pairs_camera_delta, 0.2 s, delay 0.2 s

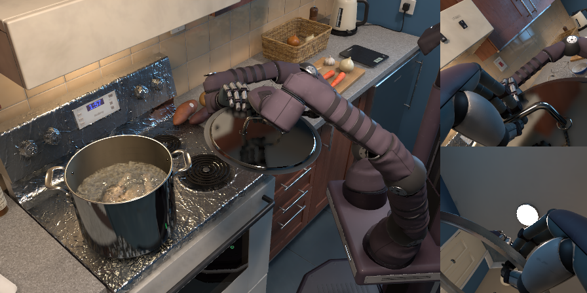R 77 -107 1335, 23 59 -78, 22 -81 -55, 0, tips 15 38 139, 21 50 140, 5 48 140, -12 46 137, -28 46 120. L 121 -73 1226, -5 45 89, 13 89 -44, 0, tips 13 -41 138, 21 -44 141, 3 -43 139, -12 -42 136, -28 -52 121. Camera 1130, -1 -79 -61

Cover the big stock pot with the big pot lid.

R: position x=+0 y=-1 z=-1 grip=+1 thumb thumb_x=-4 thumb_y=+32 thumb_z=-15 index index_x=-4 index_y=-27 index_z=-16 middle middle_x=+0 middle_y=-7 middle_z=-3 ring ring_x=+0 ring_y=-2 ring_z=-2 little little_x=+0 little_y=+0 little_z=+0 | L: position x=-1 y=-1 z=-1 rotation rx=+0.0 ry=-0.2 rz=-0.1 thumb thumb_x=+7 thumb_y=-35 thumb_z=-19 index index_x=-4 index_y=+23 index_z=-13 middle middle_x=+2 middle_y=+8 middle_z=-5 ring ring_x=+0 ring_y=+0 ring_z=+0 little little_x=+1 little_y=+3 little_z=-1
